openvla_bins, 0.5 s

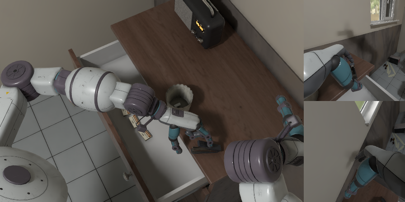R 358 44 856, 29 -57 77, 79 60 14, 119, tips 21 -14 152, 30 130 154, 6 130 155. L 142 152 1231, 33 77 54, -94 24 23, 58, tips 21 -5 153, 22 -111 155, 8 -54 93. Camera 2102, -3 -49 -87

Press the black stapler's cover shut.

128 128 128 128 128 128 255 128 128 128 128 128 128 128 128 128 113 132 135 119 98 146 124 128 128 128 128 128 128 128 128 128
